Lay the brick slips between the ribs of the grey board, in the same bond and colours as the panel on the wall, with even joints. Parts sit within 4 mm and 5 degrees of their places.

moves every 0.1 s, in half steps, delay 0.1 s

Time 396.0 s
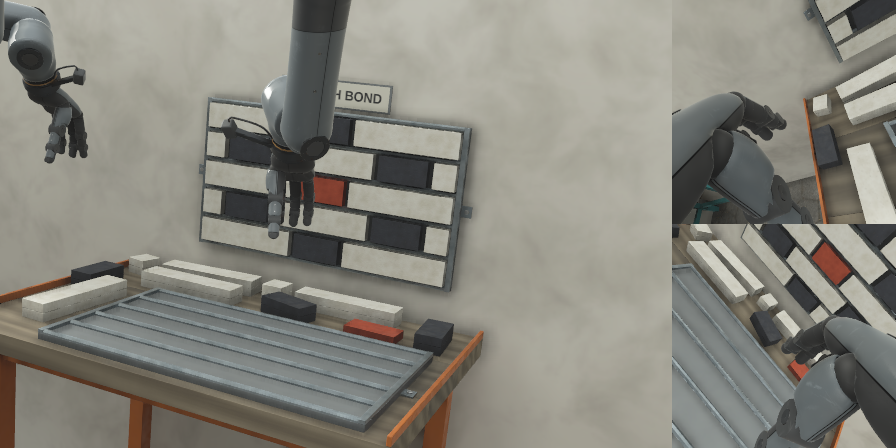C511 R484562556500600500511500599096t517487622i529606624m506607625r482607621e489450471 L373551618499600500491500400096t517513622i529394623m506393625r482393621e289479562

hold
R500504500 L500504500
R500518500e500518500 L500518500e500518500
R500534500e500534500 L500536500e500536500
R500548500e500548500 L500548500e500546500
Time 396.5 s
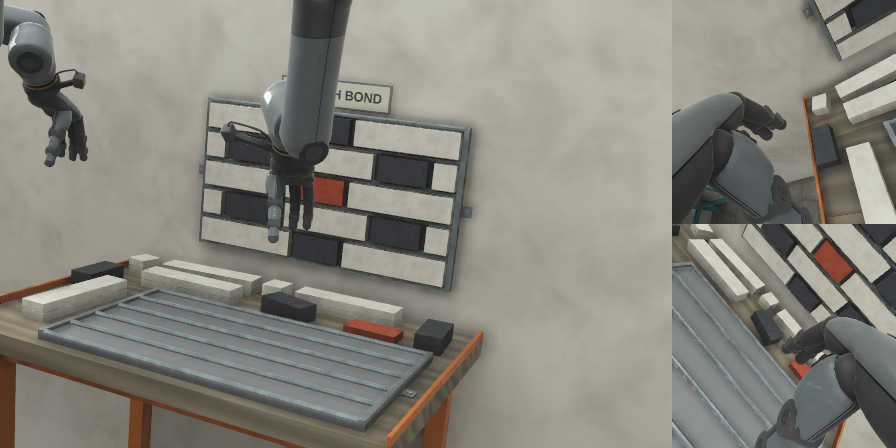C511 R484565556500600500511500599096t517487622i529606623m506607625r482607621e489452471 L373554618499600500491500400096t517513622i529394623m506393625r482393621e290480562

R499554502e502554501 L500552500e501548498
R499548502e502548501 L500546500e500544500
R499540502e500542500 L500540500e500540500
R499538497e500538500 L498538499e500538500
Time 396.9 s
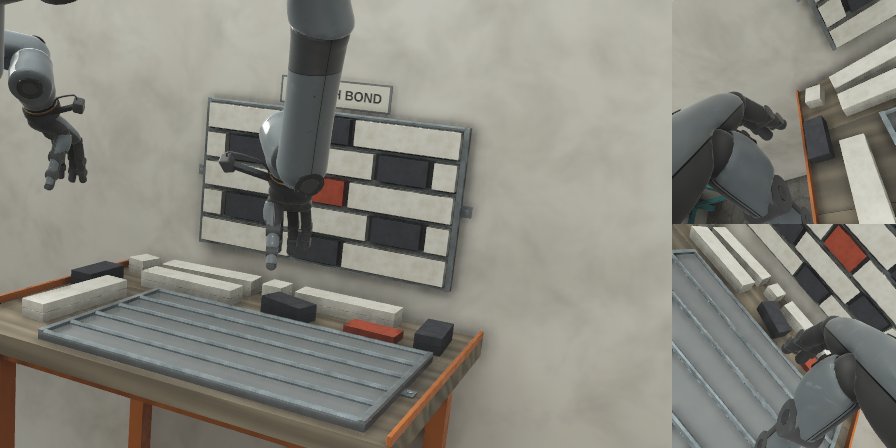C511 R484575556500600500511500599096t517487622i529606623m506607625r482607621e489463471 L373564618499600500491500400096t517513622i529394623m506393625r482393621e290491562

R499536497e500536500 L498536499e500538500
R500528500e497528501 L500528500e497534501
Le497520501
hold
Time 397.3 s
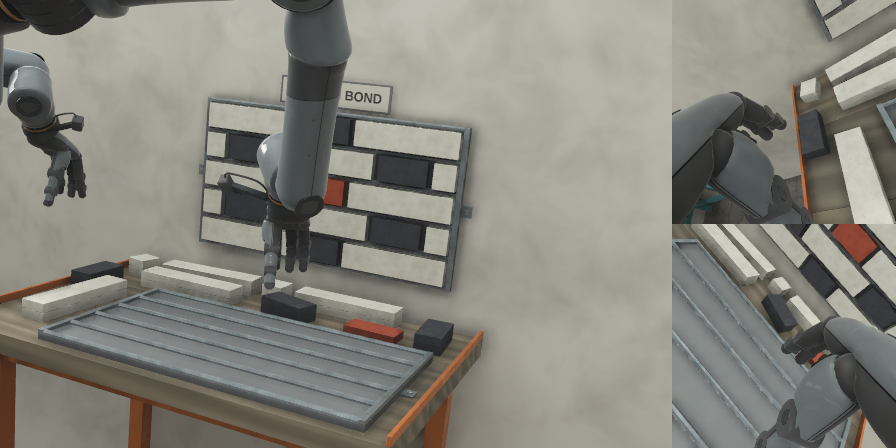C511 R484582556500600500511500599096t517487622i529606623m506607625r482607621e489470471 L373571618499600500491500400096t517513622i529394623m506393625r482393621e290499562

hold
hold
hold
hold
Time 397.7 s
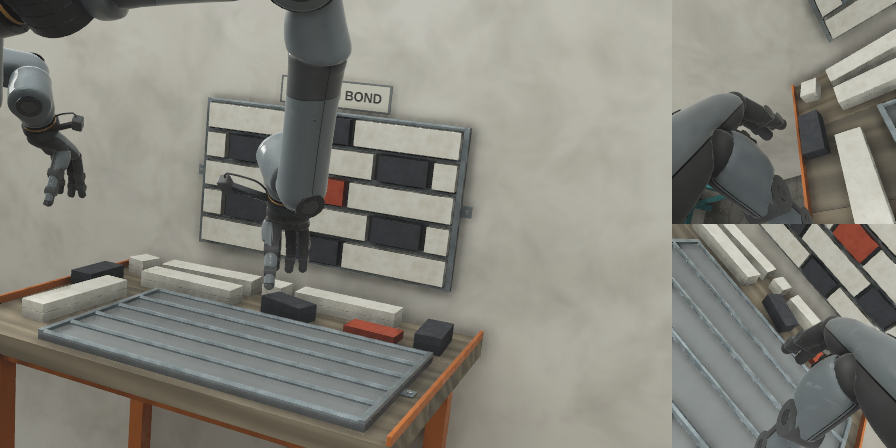C511 R484582556500600500511500599096t517487622i529606623m506607625r482607621e489470471 L373571618499600500491500400096t517513622i529394623m506393625r482393621e289499562

L503502499499498497500
L506502494496496492500
L515502488493494485500
L524502481489490477500e497508497
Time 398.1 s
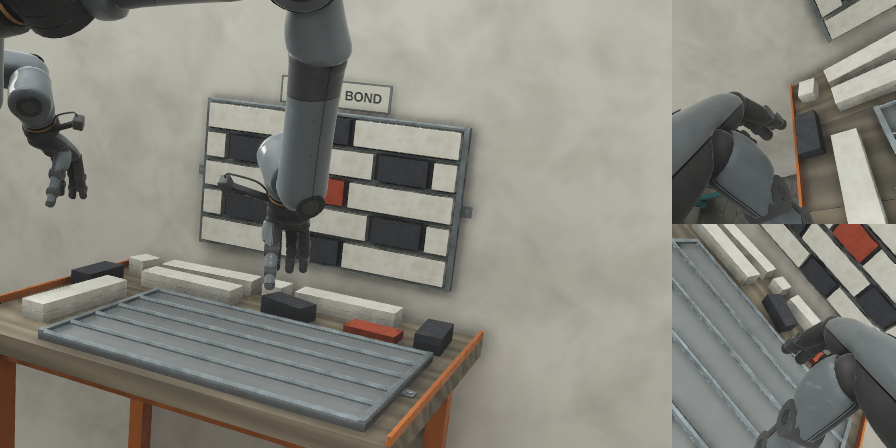C511 R484582556500600500511500599096t517487622i529606623m506607625r482607621e489471471 L374571617503600498493498400096t517513622i529394623m506393625r482393621e289500562

L534502476486484467500e495508496
L541500470483478460500e493510495
L546496466476474453500e490514492
L551490465470470447500e490516492
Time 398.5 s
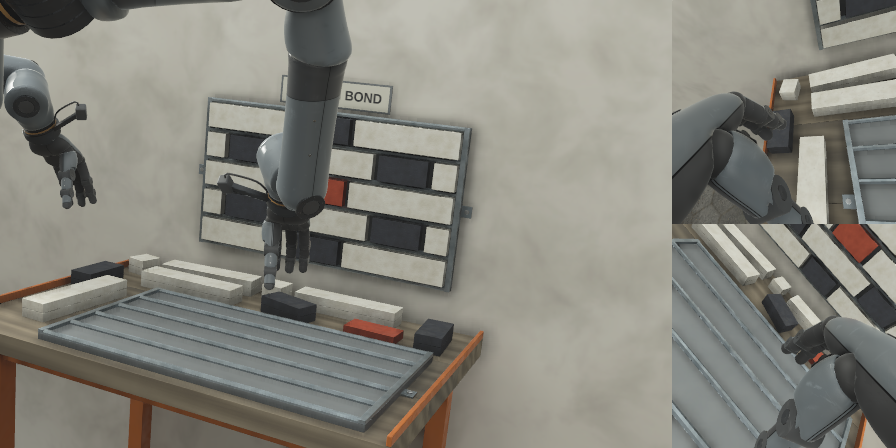C511 R484582556500600500511500599096t517487622i529606623m506607625r482607621e489471471 L383571611530595489504487401096t517513622i529394623m506393625r482393621e288502561

L553482464465464443500e489520490
L555472465459458436500e486522486
L554462468452454432500e484522486
L549452475445450429500e483524483
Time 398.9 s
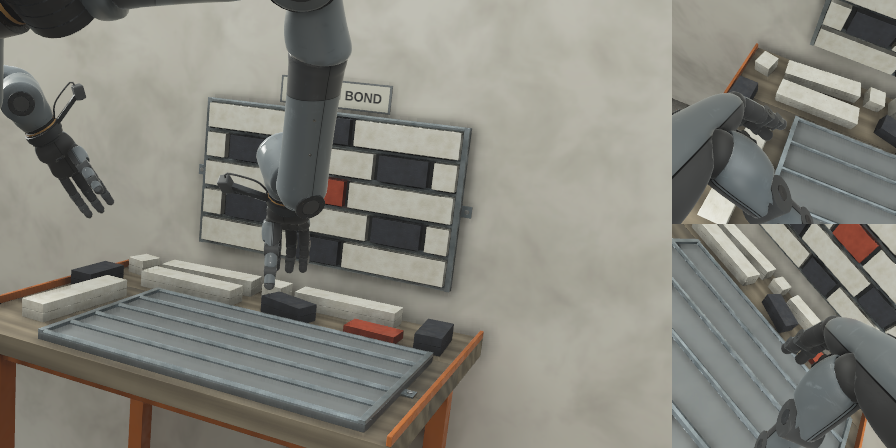C511 R484582556500600500511500599096t517487622i529606623m506607625r482607621e489470471 L397566603572566481519455413096t517513622i529394623m506393625r482393621e286506559

L542444483437446426500e483524483
L532436494432442424500e481526481
L519432505423440423500e480530478
L507432515416440421500e481530476
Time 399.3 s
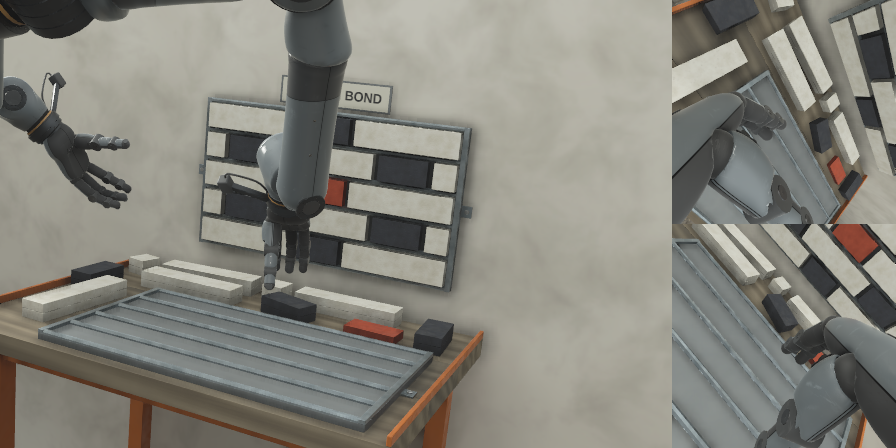C511 R484582556500600500511500599096t517487622i529606623m506607625r482607621e489471471 L406551601599511501510412454096t517513622i529394623m506393625r482393621e282511555

L493434525411440417500e482530474
L482436532406440413500e482530472
L469440538401440409500e486534469
L459448543396440399500e489540466
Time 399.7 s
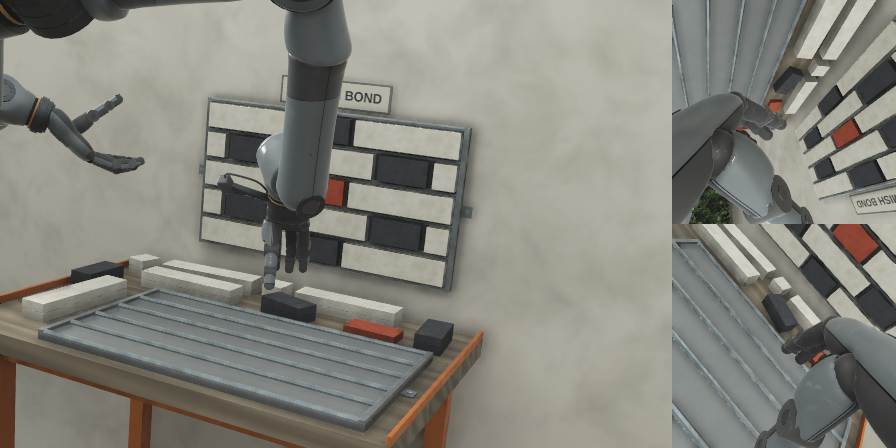C511 R484582556500600500511500599096t517487622i529606623m506607625r482607621e489471471 L404535609579470554457411513096t517513622i529394623m506393625r482393621e278517550

L448458543393440389500e493546461
L438478542395440390500e498550459
L433500533404442395500e505550457
L432524524411442406500e509548458
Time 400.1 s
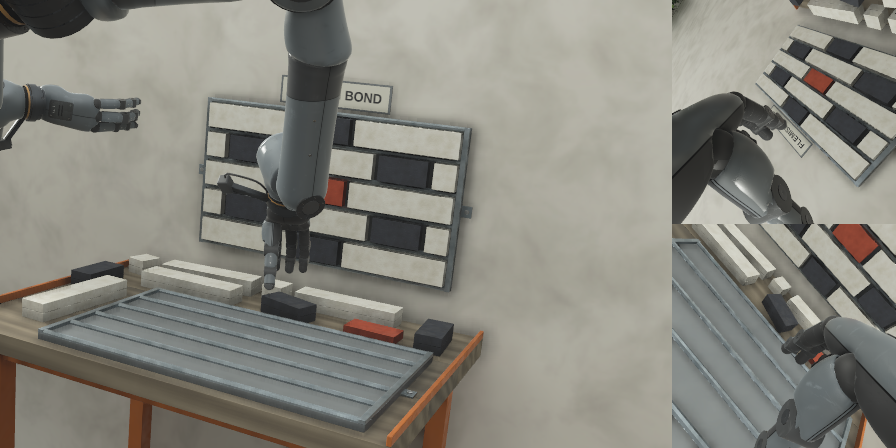C511 R484582556500600500511500599096t517487622i529606623m506607625r482607621e489471471 L390528620522491597403491521096t517513622i529394623m506393625r482393621e277526543

L432548512413442416500e512546460
L437570498417442423500e512542460
L440586483420442433500e514538460
L448592468425444443500e514534462
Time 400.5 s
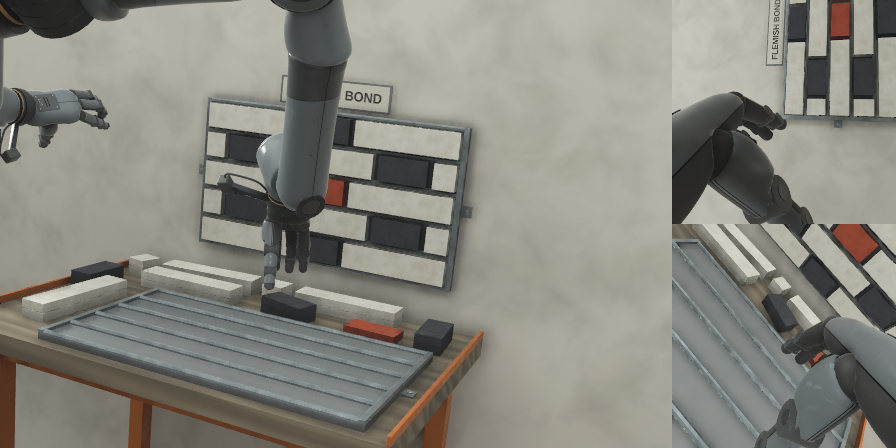C511 R484582556500600500511500599096t517487622i529606623m506607625r482607621e489471471 L374542622492551586419547465096t517513622i529394623m506393625r482393621e278535534

L457594453428448453500e513530464
L465588443433452461500e512526468
L474580437439456469500e511522470
L479570435447462477500e509520474
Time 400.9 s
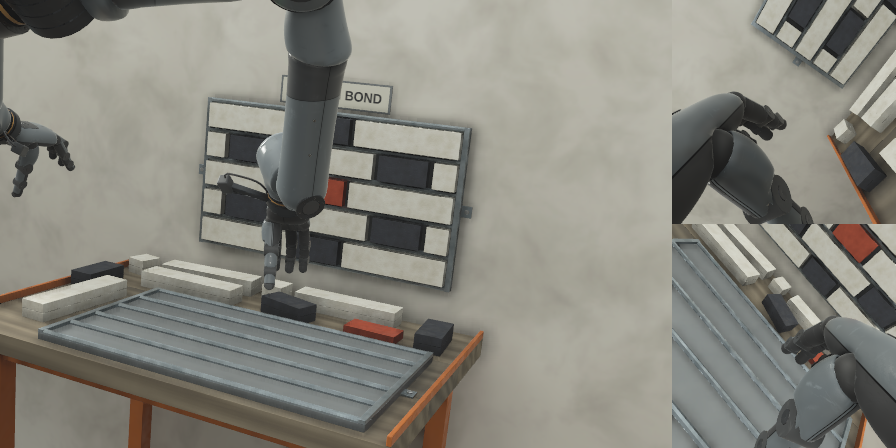C511 R484582556500600500511500599096t517487622i529606623m506607625r482607621e489471471 L365564610492590544458537417096t517513622i529394623m506393625r482393621e280541526

L484558437454468481500e508516477
L489548443460472488500e509512482
L492534452467478490500e509508486
L495524462477484494500e506508489
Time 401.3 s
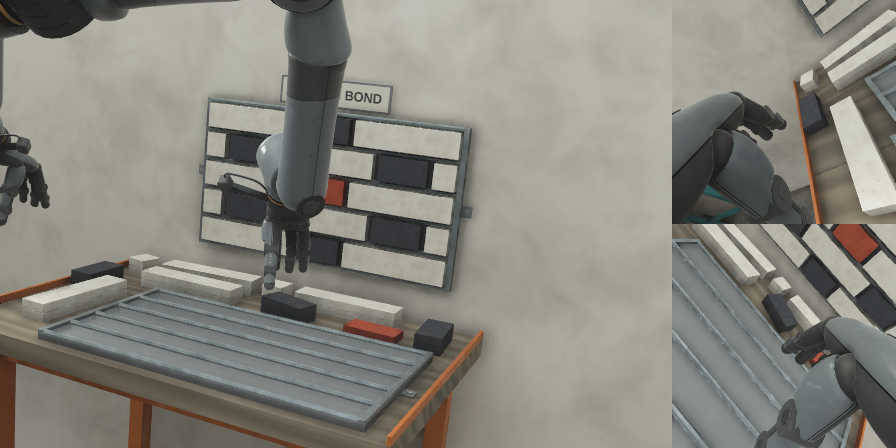C511 R484582556500600500511500599096t517487622i529606623m506607625r482607621e489470471 L362576596498599510483510402096t517513622i529394623m506393625r482393621e282545521

L496516475484490496500e505506493
L498508487492496499500
hold
hold
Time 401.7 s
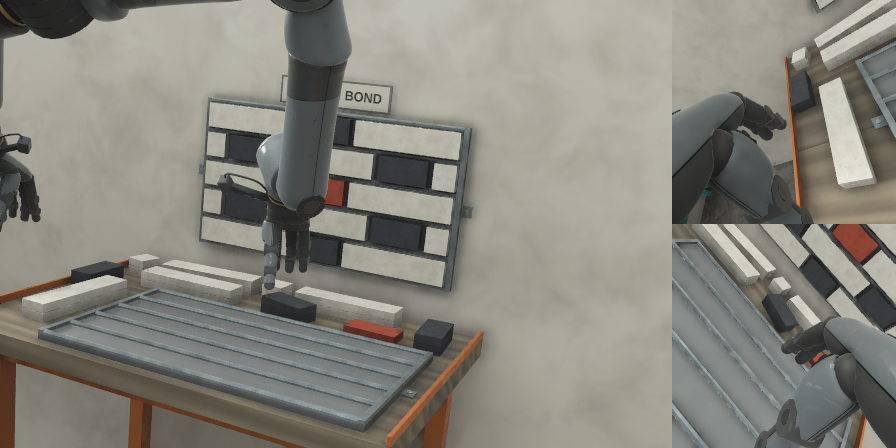C511 R484582556500600500511500599096t517487622i529606623m506607625r482607621e489471471 L361579591500600500490500401096t517513622i529394623m506393625r482393621e283546519

hold
B501500497
B503500489
B505500479
L502500501 B508500469
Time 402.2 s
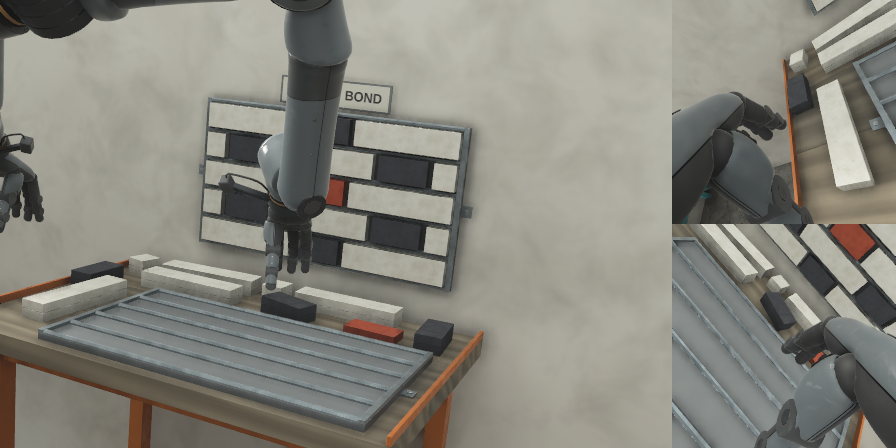C511 R486582554500600500513500599096t517487622i529606623m506607625r482607621e489471470 L363579591500600500488500401096t517513622i529394623m506393625r482393621e283546520

R503502499 B510500460
B512499452
L502500501 B514499445
B515499440
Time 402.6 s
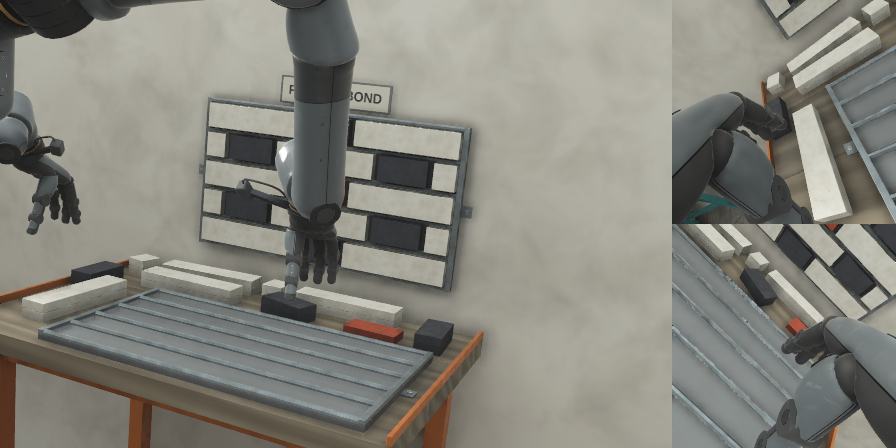C511 R497582542500600500525500597096t517487622i529606623m506607625r482607621e489471459 L380579595500600500475500403096t517513622i529394623m506393625r482393621e290546533

B517499435
R501500498 B518499429
L503500499 B519499425
B520498421
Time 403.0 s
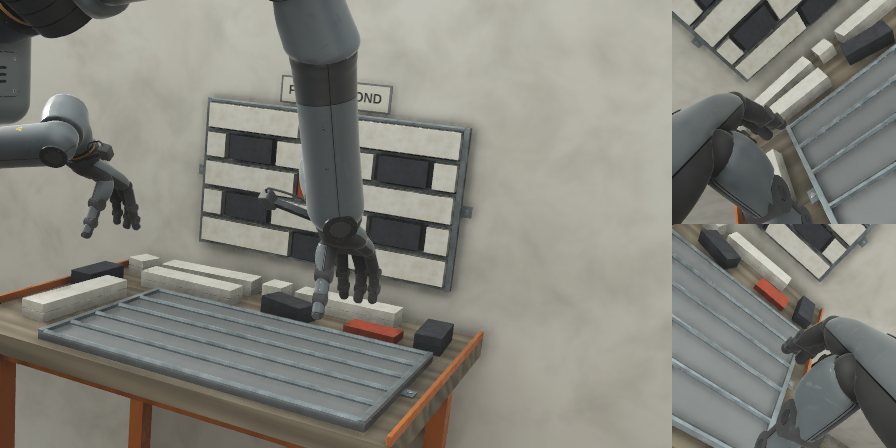C511 R511582520500600500544500590096t517487622i529606623m506607625r482607621e486471442 L407579596500600500456500410096t517513622i529394623m506393625r482393621e306546552

B521498419
B521498418
B521498420
B521498420
